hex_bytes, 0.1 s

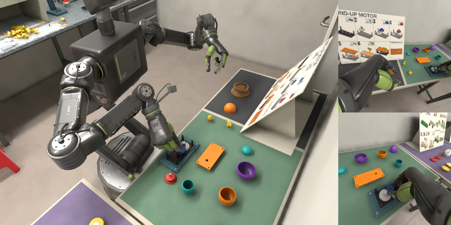R -6 641 531, 49 87 0, 5 -2 -100, 2, tips 16 35 124, 16 59 125, 7 44 66, -10 42 58, -22 40 53. L 150 530 845, -36 73 -58, -85 1 53, 8, tips 15 -31 124, 15 -64 126, 6 -44 74, -10 -40 66, -22 -39 60. Camera 683, -4 67 74, 100 6 0

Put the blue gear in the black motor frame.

800800800800800800F1B800800800800800800800800800800800800800800800800800800800800800E98800800800800800800800800800800800800800800800
